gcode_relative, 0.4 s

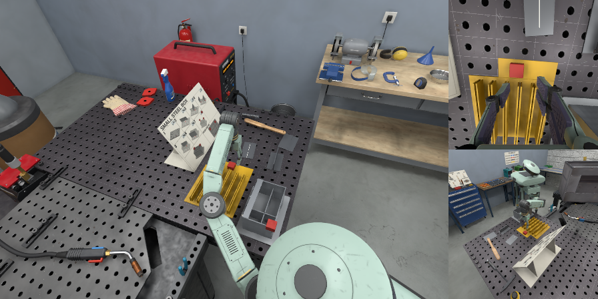R 711 -388 98, -2 1 -100, -91 -41 1, 50. Base. Camera 157 178 1001, 51 -47 -72, -73 -68 -7

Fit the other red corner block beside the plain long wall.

G91 G1 X16.5 Y-7.6 Z-8.0 A0.0 B-0.1 C-2.8 S50.3
